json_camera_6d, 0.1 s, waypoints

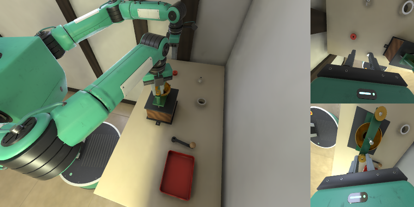R 11 -52 601, 6 60 80, 97 -22 9, 22. L 107 -285 799, 5 60 80, -20 79 -58, 42. Base. Camera 1474, -6 -60 -80
{"right": {"position": [0.011, -0.052, 0.601], "rotation": [-0.228, -0.771, 0.594, 0.971, -0.221, 0.086], "gripper": 0.022}, "left": {"position": [0.107, -0.285, 0.799], "rotation": [0.979, 0.124, -0.160, -0.195, 0.788, -0.584], "gripper": 0.042}, "base": [0.000, 0.000, 0.000]}

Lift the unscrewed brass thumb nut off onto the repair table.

{"right": {"position": [0.012, -0.052, 0.600], "rotation": [-0.828, -0.413, 0.379, 0.556, -0.684, 0.471], "gripper": 0.000}, "left": {"position": [0.107, -0.285, 0.799], "rotation": [0.979, 0.124, -0.160, -0.195, 0.788, -0.583], "gripper": 0.042}, "base": [0.001, 0.000, 0.000]}
